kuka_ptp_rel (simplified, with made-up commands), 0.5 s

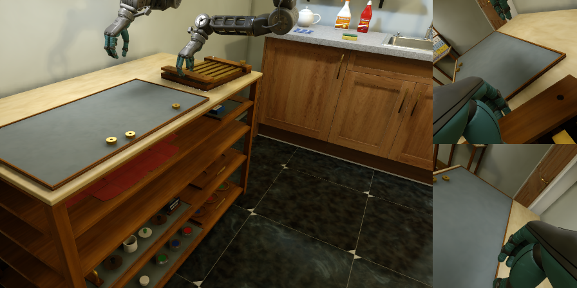R joints -23 22 -13 124 0 -62 26, 384 -222 976, 0 0 -100, 100 -1 0, 26, tips 15 27 124, 24 67 125, 6 67 125, -10 40 66. L joints -13 9 -79 96 -49 -79 88, 138 -93 881, 1 -3 -100, -100 -4 -1, 46, tips 15 -9 124, 24 -70 126, 7 -71 125, -10 -43 56. Torso joints 581. Base. Camera 1135 831 1295, -70 -51 -50, -61 79 5

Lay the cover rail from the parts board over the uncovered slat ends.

R: PTP_REL {A1 -0.07, A2 0.04, A3 0.04, A4 0.04, A5 0.02, A6 0.01, A7 0.00}
R: GRIP(26.0)
L: PTP_REL {A1 -0.03, A2 -0.55, A3 -0.03, A4 -0.92, A5 -0.18, A6 0.25, A7 0.31}
L: GRIP(32.0)
